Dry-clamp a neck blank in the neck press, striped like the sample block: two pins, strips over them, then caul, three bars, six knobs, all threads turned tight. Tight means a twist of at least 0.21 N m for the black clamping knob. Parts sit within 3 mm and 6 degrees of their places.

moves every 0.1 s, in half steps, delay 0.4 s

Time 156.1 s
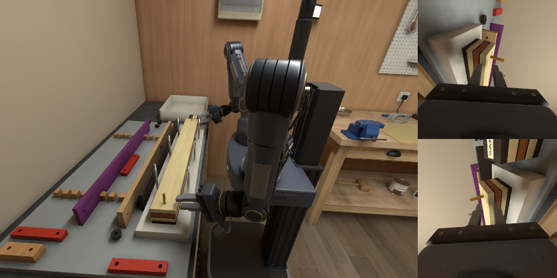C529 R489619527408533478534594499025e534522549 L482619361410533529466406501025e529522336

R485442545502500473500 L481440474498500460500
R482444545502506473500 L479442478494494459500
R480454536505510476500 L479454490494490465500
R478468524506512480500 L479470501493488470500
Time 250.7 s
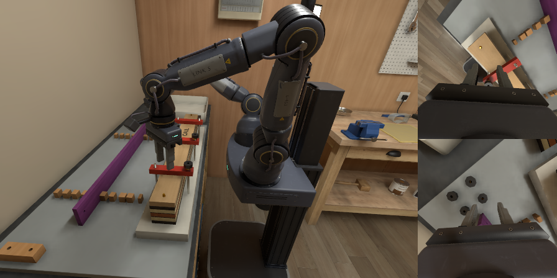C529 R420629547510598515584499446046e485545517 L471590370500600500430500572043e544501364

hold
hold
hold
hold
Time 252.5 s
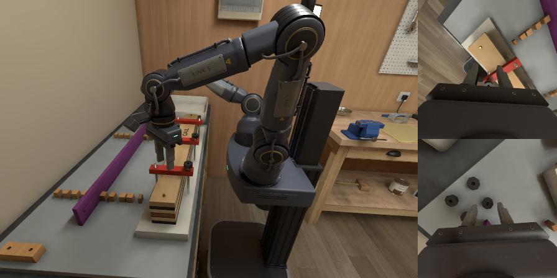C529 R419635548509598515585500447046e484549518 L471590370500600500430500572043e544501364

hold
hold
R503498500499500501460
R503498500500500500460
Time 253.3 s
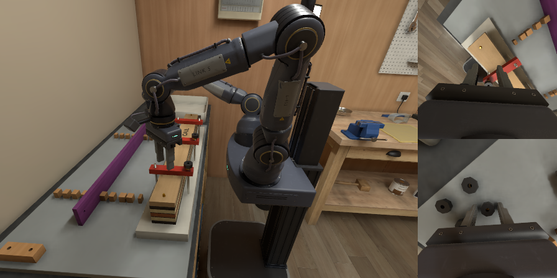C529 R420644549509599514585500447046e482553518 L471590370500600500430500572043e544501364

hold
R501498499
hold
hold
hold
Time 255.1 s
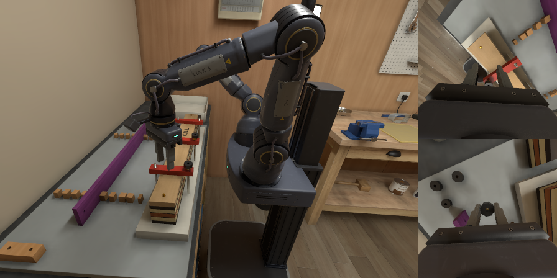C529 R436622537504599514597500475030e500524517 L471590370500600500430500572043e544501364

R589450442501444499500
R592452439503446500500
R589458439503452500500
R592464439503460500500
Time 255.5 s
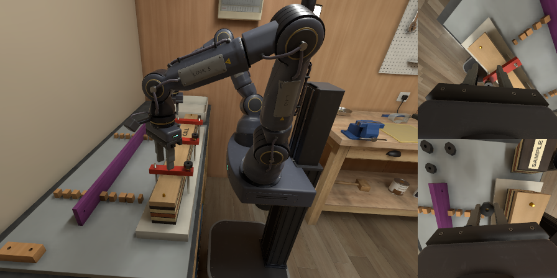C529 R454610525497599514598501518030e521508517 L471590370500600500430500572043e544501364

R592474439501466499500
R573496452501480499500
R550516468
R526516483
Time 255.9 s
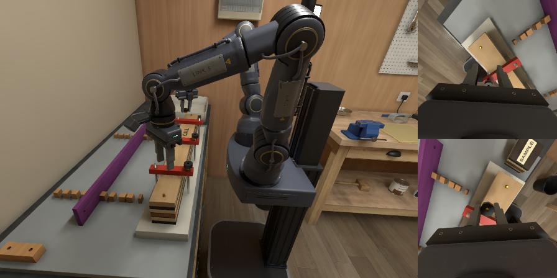C529 R475599510490599513581501558030e550501519 L471590370500600500430500572043e544501364

hold
hold
hold
hold
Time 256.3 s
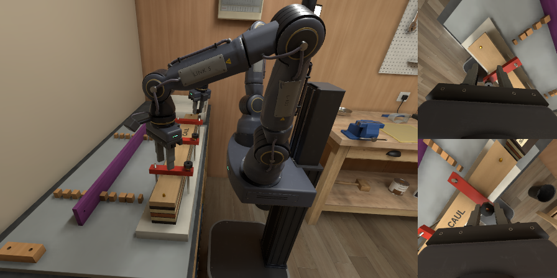C529 R489598501488598513574500568030e557501521 L471590370500600500430500572043e543501364

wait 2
R507506496
R511516495
R510520496
R504518499
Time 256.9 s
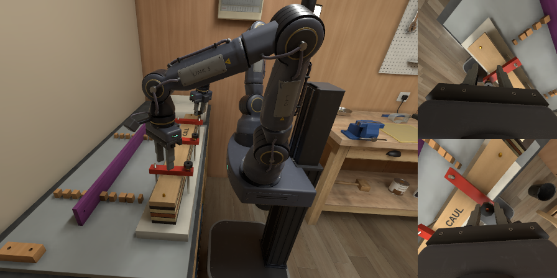C529 R490599500489599513574500568030e557501521 L471590370500600500430500572043e544501364

R501510501
R503504500
hold
hold
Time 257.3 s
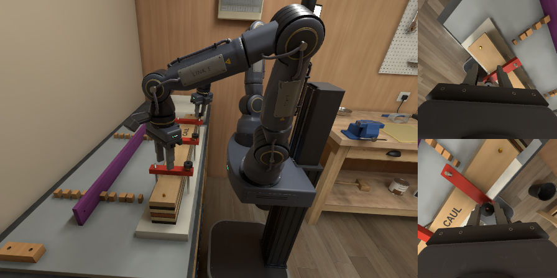C529 R491603499489599513574500568030e555500520 L471590370500600500430500572043e544501364

R503504500
R503510500500500500512
R503508500
hold
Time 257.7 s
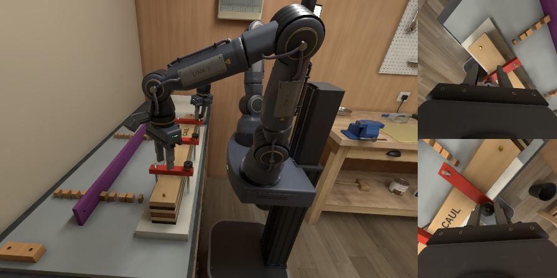C529 R491604499489599513574500568030e555500520 L471590370500600500430500572043e544501364

hold
hold
hold
R501480501
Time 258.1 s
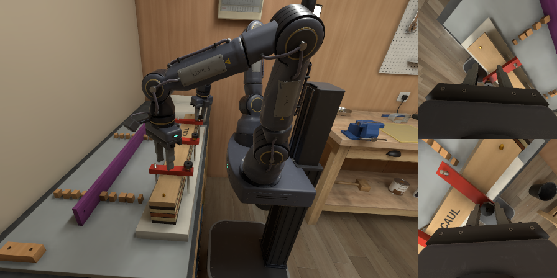C529 R491605499489599513574500567039e554500520 L471590370500600500430500572043e544501364

R496464507500500500504
R468474531499508501500
R437494558496518501500
R420510572494530500500
R418518574493538501500
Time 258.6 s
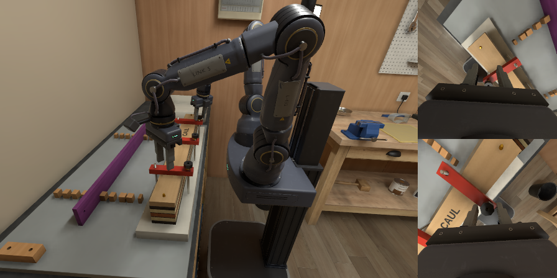C529 R491604499489599513574500568042e555500520 L471590370500600500430500572043e544501364

R422524572491544503500
R424524571491548503500
R424526571493550501500
R422528572492554500500
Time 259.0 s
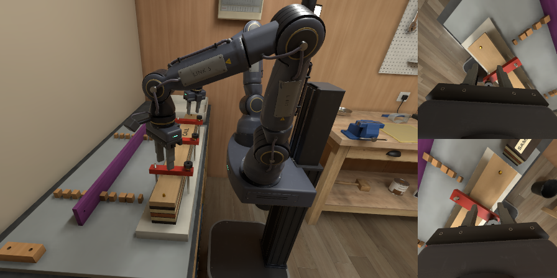C529 R479601510490599511582502557046e548501519 L471590370500600500430500572043e544501364

R424530571492554500500
R424532571492554500500
R424534571493552498500e416562520
R425534567496550499500e420570521
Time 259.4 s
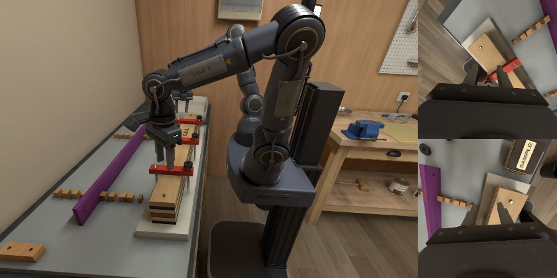C529 R461607526493599508597505525046e531505519 L471590370500600500430500572043e544501364

R424538568496548499500
R425542567496544499500
R431548564496536499500
R432552560497530500500
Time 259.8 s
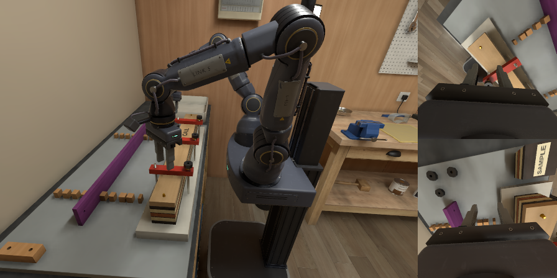C529 R444614541497600504599503485046e512516522 L471590370500600500430500572043e544501364

R450554546499518501500
R471546525
R488526511
hold
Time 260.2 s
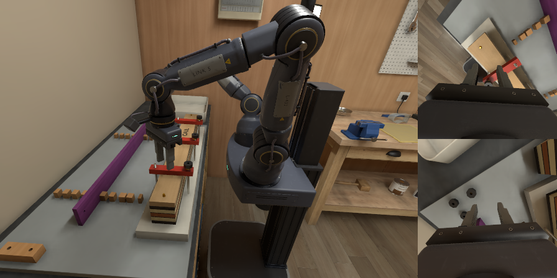C529 R428623556500600500589500454046e495536527 L471590370500600500430500572043e544501364

hold
hold
hold
hold
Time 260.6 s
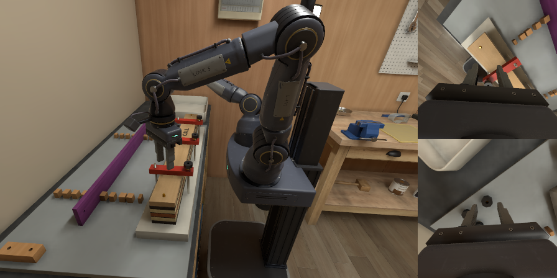C529 R420633563500600499585500447046e488553531 L471590370500600500430500572043e544501364

R501498499
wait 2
R503508500
R503520500
R501532499
R501538499
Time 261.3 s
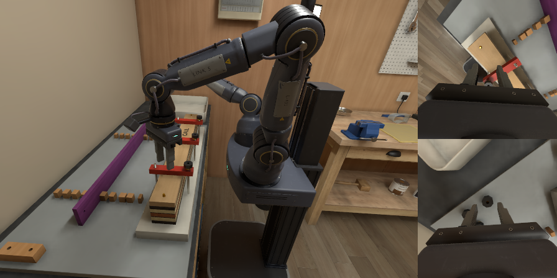C529 R420633563500600500585500447046e488552530 L471590370500600500430500572043e544501364

R503536500
R503526500
R501512499
hold
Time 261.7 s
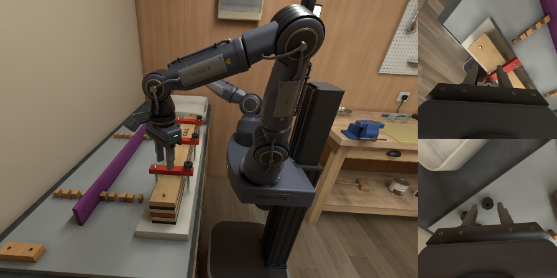C529 R420638563500600500585500447046e487555531 L471590370500600500430500572043e544501364

R501498499501500499500
R503498497501500499460
R503498497500500500460
R503498500500500500460
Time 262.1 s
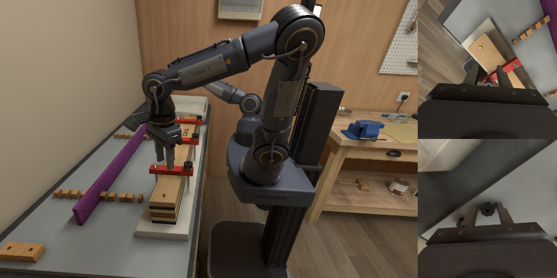C529 R420644563500600500585500447046e487558531 L471590370500600500430500572043e544501364

R503498500500500500461
hold
hold
hold
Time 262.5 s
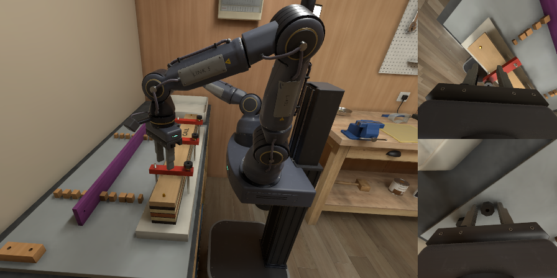C529 R420644563500600500585500447032e486558531 L471590370500600500430500572043e544501364

hold
R506472494500498500500
R512446483500492500500
R526428461500474500500
R542422440500454500500
R549422427500440500500
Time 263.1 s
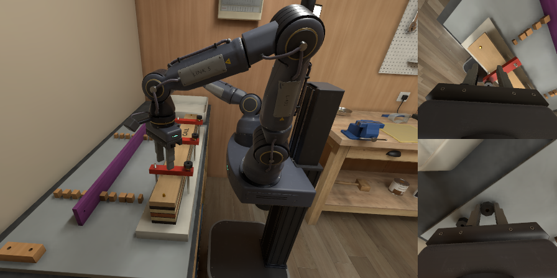C529 R420644563500600500585500447030e486558531 L471590370500600500430500572043e544501364

R552430422499432499500
R554436418499426499500
R557442418499424499500
R558444416500422500500
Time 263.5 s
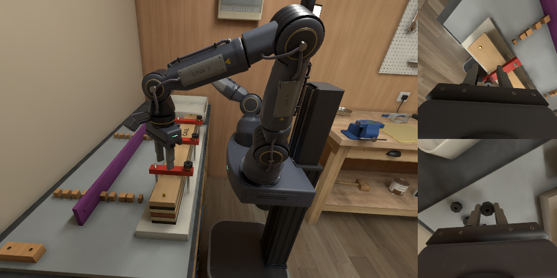C529 R425630555500600500593500464030e492541527 L471590370500600500430500572043e544501364

R558444413501420499500
R557448412500424497500
R560450409499428499500
R561454411499438499500
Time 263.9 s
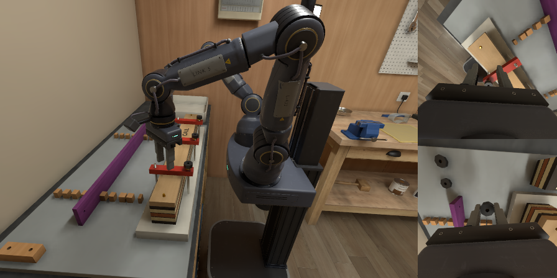C529 R436616538500600500598500518030e505522523 L471590370500600500430500572043e544501364

R558460413499448499500
R548474426500468500500
R535490447
R520498469
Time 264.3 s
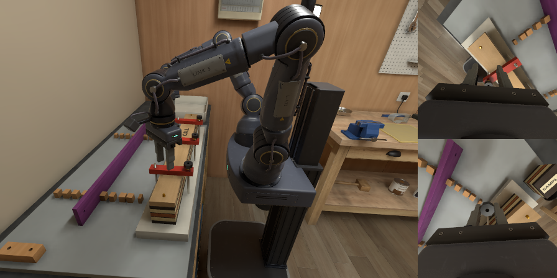C529 R450603516499600500569500573030e522509520 L471590370500600500430500572043e544501364

R509498492
R503498500499500499500
hold
hold
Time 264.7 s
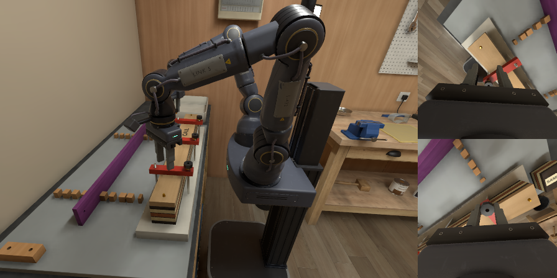C529 R459599502499600500553500585030e528506518 L471590370500600500430500572043e544501364

hold
hold
R511506497
R520516492
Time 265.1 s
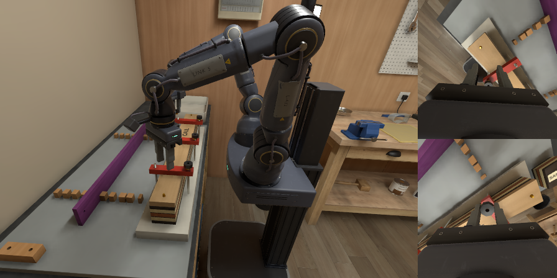C529 R460599501500600500553500585030e528506518 L471590370500600500430500572043e544501364

R516520493
R507518499e491504506
R503512500e493504507
hold
hold
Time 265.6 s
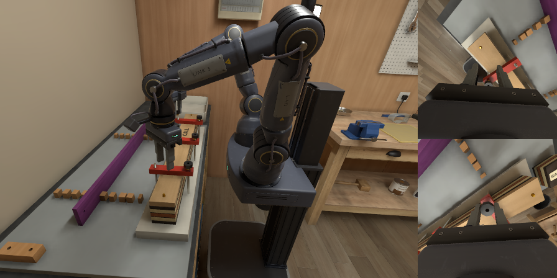C529 R461601500500600500553500585030e529505518 L471590370500600500430500572043e544501364

hold
R501506501
R501510501501500501512
R503508500
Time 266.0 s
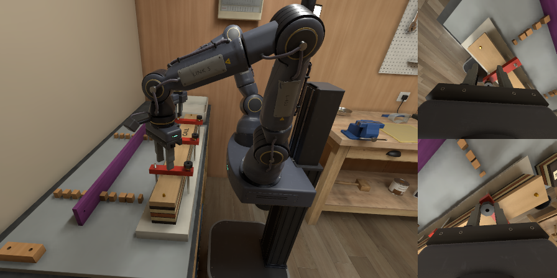C529 R462604500500600500553500585030e528506518 L471590370500600500430500572043e544501364

R503502500500500500500
hold
hold
hold
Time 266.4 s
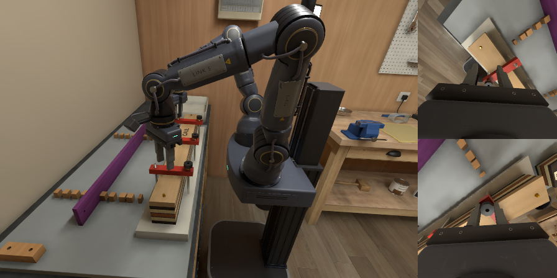C529 R462605500500600500553500585030e527506518 L471590370500600500430500572043e544501364

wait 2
R503480500 L502486482500496500500
R496462504500500500504 L501476460500490500500
R466466528501498501500 L501478435500480500500
R435482554500496503500 L499486415500472500500
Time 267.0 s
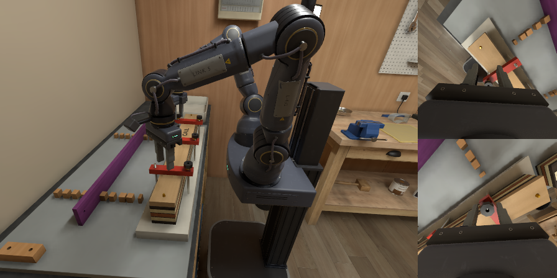C529 R462605500500600500553500585042e527506518 L471590370500600500430500572043e544501364

R420500566501494504500 L497496408500470500500
R415510571503490506500 L497506408500472500500
R420516566503488509500 L501516429500480500500
R418520568503488509500 L502522453499488501500
